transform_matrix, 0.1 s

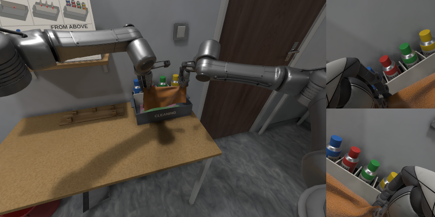R 710 -284 212, 9 8 -99, 100 1 9, 0, tips 18 48 132, 23 63 136, 7 61 135, -12 54 131. L 712 -101 222, 10 -7 -99, -100 -2 -10, 0, tips 19 -52 130, 30 -59 136, 7 -60 136, -11 -53 132. Base. Head -15 38. Camera 139 -25 545, 76 -20 -62, -26 -97 0
right matrix: -0.014 0.996 0.092 0.710 0.997 0.007 0.076 -0.284 0.076 0.093 -0.993 0.212; gripper: 0.000; thumb: 0.018 0.048 0.132; index: 0.023 0.063 0.136; middle: 0.007 0.061 0.135; ring: -0.012 0.054 0.131
left matrix: 0.015 -0.995 0.097 0.712 -0.998 -0.022 -0.066 -0.101 0.068 -0.095 -0.993 0.222; gripper: 0.000; thumb: 0.019 -0.052 0.130; index: 0.030 -0.059 0.136; middle: 0.007 -0.060 0.136; ring: -0.011 -0.053 0.132
base: 0.000 0.000 0.000
head: -0.262 0.663

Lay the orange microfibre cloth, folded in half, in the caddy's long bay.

right matrix: -0.007 0.994 0.107 0.730 0.997 -0.001 0.072 -0.284 0.071 0.107 -0.992 0.209; thumb: 0.021 0.077 0.117; index: 0.021 0.037 0.125; middle: 0.005 0.049 0.130; ring: -0.012 0.053 0.131
left matrix: 0.013 -0.994 0.112 0.733 -0.997 -0.021 -0.069 -0.101 0.071 -0.111 -0.991 0.219; thumb: 0.022 -0.077 0.116; index: 0.021 -0.038 0.125; middle: 0.006 -0.047 0.129
